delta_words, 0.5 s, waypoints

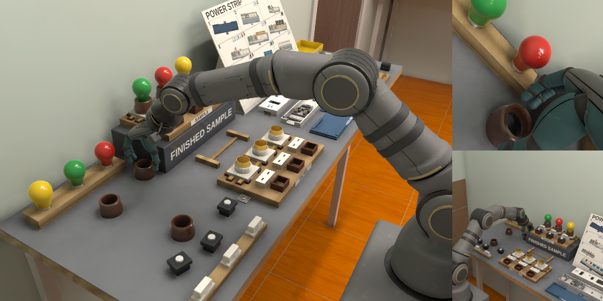R -185 543 789, 0 100 0, -85 0 52, 54, tips 13 6 105, 20 72 105, 5 73 105. Base. Camera 578, 0 54 84, 100 0 0

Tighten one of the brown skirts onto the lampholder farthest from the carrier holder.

R down 17 close 16t500508500i500491500m500491500 B500500500
